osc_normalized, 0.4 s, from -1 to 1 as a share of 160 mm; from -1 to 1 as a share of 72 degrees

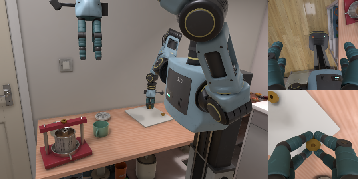R 17 -556 925, -1 0 -100, 46 89 0, 0, tips 19 -7 130, 19 9 130, -19 8 130, -19 -9 130. L 456 122 1414, 0 0 -100, 0 -100 0, 112, tips 19 66 131, 19 -66 131, -19 -66 131, -19 66 131. Base. Camera 472 667 1490, -25 -91 -32, -97 24 5

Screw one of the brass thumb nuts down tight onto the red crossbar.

[0.662, 0.011, 0.178, 0.001, 0.000, 0.314, 1.00, 0.000, 0.000, 0.000, 0.000, 0.000, 0.000, 0.000, 0.000, 0.000, 0.000, 0.000, 0.000, 0.000, 0.000, 0.000, 0.000, 0.000, 0.000, -1.00, 0.000, 0.000, 0.000, 0.000, 0.000, 0.000, 0.000, 0.000, 0.000, 0.000, 0.000, 0.000, 0.000, 0.000, 0.000]
